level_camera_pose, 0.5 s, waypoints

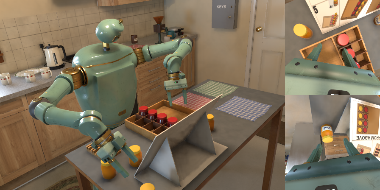R -97 577 689, 59 78 -22, 37 -1 93, 70. L 135 560 1130, 6 92 -39, -99 1 -13, 66. Base. Camera 716, -4 40 91, 100 9 0
R476644422559578478537499593070 L534640533506592461401501487066 B500500500

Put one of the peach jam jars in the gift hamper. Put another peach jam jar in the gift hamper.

R482650412568571483525499597070 L570650527500600499400501502066
